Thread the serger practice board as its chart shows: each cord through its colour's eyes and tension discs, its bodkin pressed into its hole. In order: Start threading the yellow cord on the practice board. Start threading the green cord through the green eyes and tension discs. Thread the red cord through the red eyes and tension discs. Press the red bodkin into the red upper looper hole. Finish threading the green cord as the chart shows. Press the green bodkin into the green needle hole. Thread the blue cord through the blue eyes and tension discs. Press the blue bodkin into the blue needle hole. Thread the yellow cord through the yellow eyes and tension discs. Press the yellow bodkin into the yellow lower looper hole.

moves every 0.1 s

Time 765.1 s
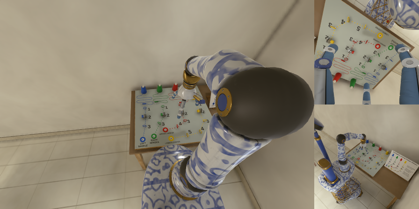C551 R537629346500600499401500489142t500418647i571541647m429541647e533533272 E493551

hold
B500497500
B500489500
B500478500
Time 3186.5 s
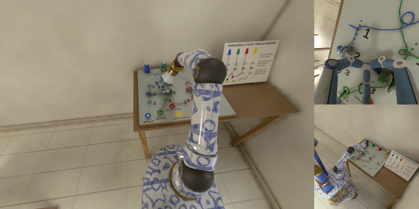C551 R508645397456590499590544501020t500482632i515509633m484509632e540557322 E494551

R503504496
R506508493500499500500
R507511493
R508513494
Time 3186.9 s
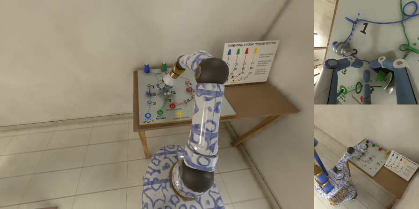C551 R510648394456590499590544502020t500482632i515509633m484509632e542557322 E494551

R507512496
R505510497
R503509498
R502506500
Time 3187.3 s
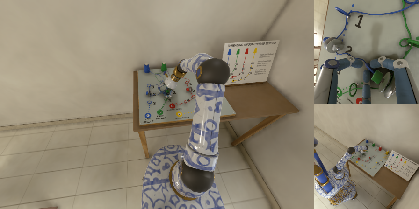C551 R512653393456590499590544502020t500482632i515508633m484509632e543558322 E494551

R501503500
Ri501501500
Ri501502500
Rm500502501
Ri501503501m500502502
hold
Ri501503501m500503502
R500501501i501503502m500503503
R500500501t500503501i499501502m502501502
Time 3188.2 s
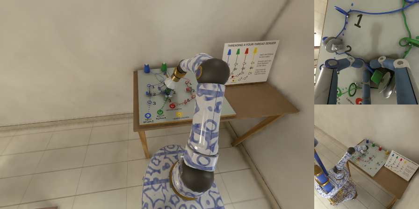C551 R512653393456590499590544502019t500482632i515508632m485508632e543558323 E494551

Rt500505500i497499501m504499501
Rt500505500i496498500m505498500
Rt500501499i499499499m502500499
Rt500501499i498499499m503499499
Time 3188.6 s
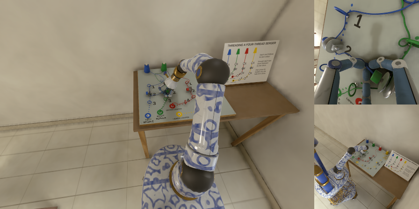C551 R512653393456590499590544502012t500486632i512507632m488506633e543558323 E494551

Rt500501499i498499499m502499499
Rm502499499
hold
hold
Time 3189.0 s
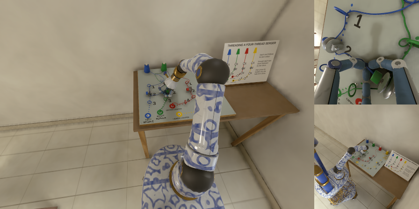C551 R512653393456590499590544502010t500487631i512506632m489506632e543558323 E494551

hold
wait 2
R498500500
R497499500
R495499500
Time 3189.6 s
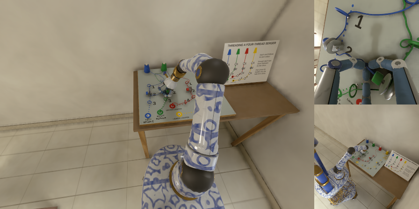C551 R511653393456590499590544502010t500487631i512506632m489506632e543558323 E494551

R495499500
R494499500
R493498501
R492498501
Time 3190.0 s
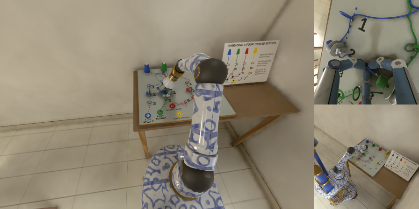C551 R508652393456590499590544502010t500487631i512506632m489506632e542558323 E494551

R492498500
R493497500
R494496500
R494495500
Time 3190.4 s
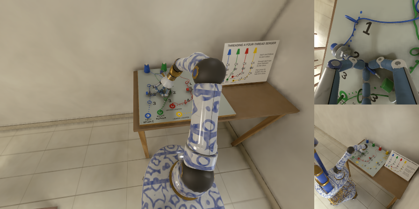C551 R505651393456590499590544502010t500487631i512506632m489506632e540557323 E494551

R495495500
R496496501
R497497501
R498499500
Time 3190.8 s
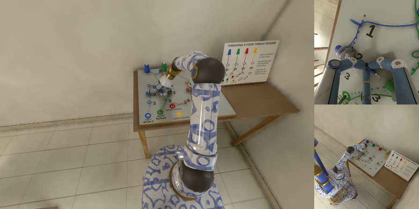C551 R504649394456590499590544502010t500487631i512506632m489506632e539557322 E494551

hold
hold
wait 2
R499497498
R498493495500500499500
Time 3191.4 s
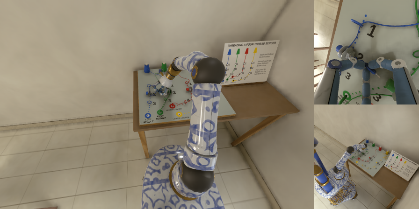C551 R503649393456590499590544502010t500487631i512506632m489506632e539557322 E494551

R498491493500500498500
R498490492500500497500
R498489489500500497500
R497488487500500497500
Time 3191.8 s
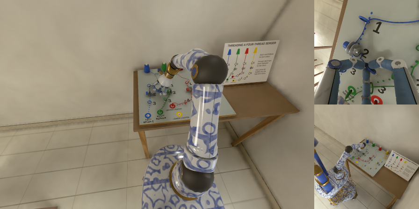C551 R502644389460592499592540502010t500487631i512506632m489506632e537552318 E494551

R499488485
R500489483499501499500
R502491482
R503493481500501500500
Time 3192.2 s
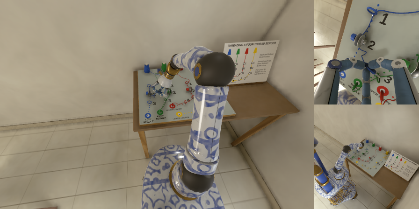C551 R503640381461592500592539501010t500487631i512506632m489506632e536547310 E494551

R504494481500501500500
R504494481
R505495481499501500500
R506496481
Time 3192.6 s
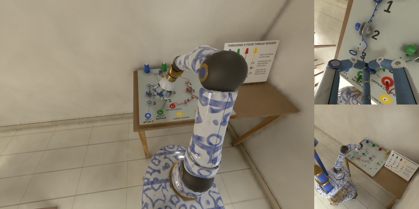C551 R505638373461592500592539499010t500487631i512506632m489506632e536542303 E494551

R507497481
R508497482500499500500
R508497482500498500500
R509497482
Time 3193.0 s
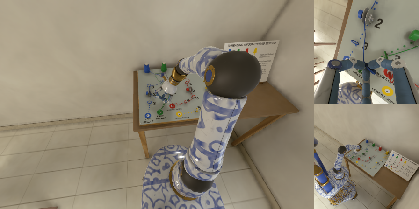C551 R508637365461592500592539501010t500487631i512506632m489506632e537539295 E494551

R510497483499498499500
R509497483
R508497485500498500500
R508497487
